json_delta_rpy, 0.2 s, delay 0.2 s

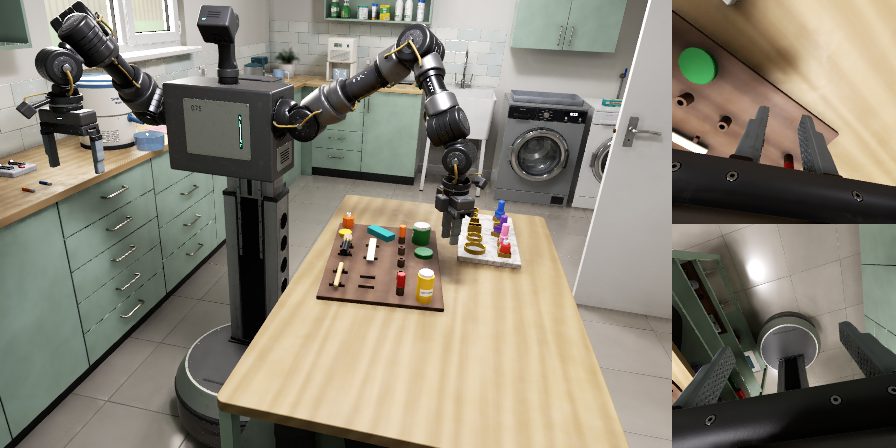R 585 -93 324, 0 0 -100, 0 -100 0, 110. L 244 712 135, -1 1 -100, 83 56 0, 32. Base. Camera 1441 753 665, -88 -25 -40, -29 96 3

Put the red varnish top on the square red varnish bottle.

{"left": {"position": {"x": 36.8, "y": -31.0, "z": -2.4}, "rotation": {"roll": 0.1, "pitch": 0.3, "yaw": 6.1}}}
